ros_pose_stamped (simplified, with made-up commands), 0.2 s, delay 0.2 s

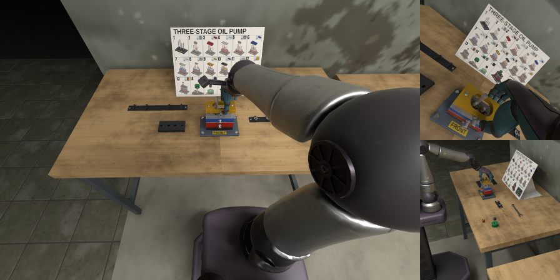R 506 106 131, 1 4 -100, 100 5 1, 48, tips 14 14 124, 21 77 125, 4 77 125, -12 77 121, -27 72 110. Camera 13 155 594, 57 1 -82, 2 -100 0
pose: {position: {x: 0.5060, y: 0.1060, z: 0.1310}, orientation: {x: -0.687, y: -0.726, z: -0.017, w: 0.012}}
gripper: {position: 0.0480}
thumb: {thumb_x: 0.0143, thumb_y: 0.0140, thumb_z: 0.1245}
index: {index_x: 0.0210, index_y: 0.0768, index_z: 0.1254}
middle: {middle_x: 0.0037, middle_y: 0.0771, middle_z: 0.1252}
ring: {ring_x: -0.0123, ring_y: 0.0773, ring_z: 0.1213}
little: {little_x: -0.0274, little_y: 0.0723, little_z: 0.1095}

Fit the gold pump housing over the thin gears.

pose: {position: {x: 0.5060, y: 0.1062, z: 0.1066}, orientation: {x: -0.688, y: -0.726, z: -0.016, w: 0.012}}
gripper: {position: 0.0329}
thumb: {thumb_x: 0.0162, thumb_y: 0.0488, thumb_z: 0.1155}
index: {index_x: 0.0206, index_y: 0.0578, index_z: 0.1214}
middle: {middle_x: 0.0041, middle_y: 0.0671, middle_z: 0.1226}
ring: {ring_x: -0.0123, ring_y: 0.0727, ring_z: 0.1205}
little: {little_x: -0.0274, little_y: 0.0727, little_z: 0.1095}
